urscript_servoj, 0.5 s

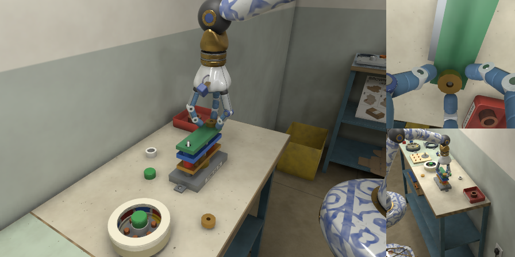R joints -8 23 -1 91 0 66 23, 531 57 124, 0 -1 -100, 96 -28 0, 39, tips 0 -27 146, 24 14 146, -24 14 147. Torso joints 466. Base. Camera 252 610 431, 46 -75 -47, -86 -52 0
servoj([-0.1392, 0.3954, -0.0188, 1.5909, -0.0007, 1.1540, 0.4080])
rq_move(185)
set_thumb([0.000, -0.027, 0.146])
set_index([0.024, 0.014, 0.146])
set_middle([-0.024, 0.014, 0.147])
set_torso([0.466])
set_base([0.000, 0.000, 0.0000])

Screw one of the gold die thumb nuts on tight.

servoj([-0.0802, 0.3981, 0.0617, 1.5924, -0.0396, 1.1523, -0.0249])
rq_move(208)
set_thumb([0.000, -0.021, 0.147])
set_index([0.020, 0.012, 0.146])
set_middle([-0.019, 0.011, 0.147])
set_base([0.000, 0.000, -0.0003])
